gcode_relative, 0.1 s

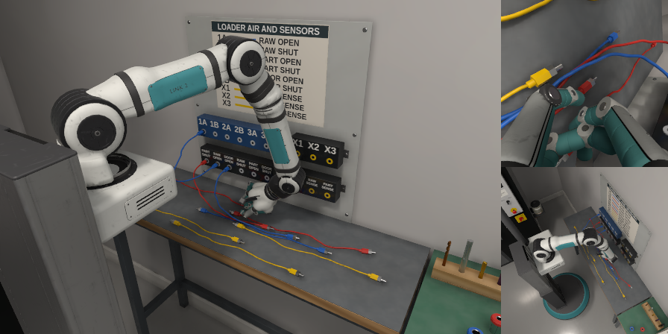R 549 -7 926, 4 73 -68, 96 16 22, 21, tips 0 -14 145, -14 4 120, 15 22 108, -8 12 147, 20 7 92. Base. Camera -322 -642 1646, 73 51 -46, 56 -83 -4

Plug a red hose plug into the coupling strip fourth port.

G91 G1 X0.5 Y2.8 Z-3.5 A0.0 B-0.3 C0.0 S21.2
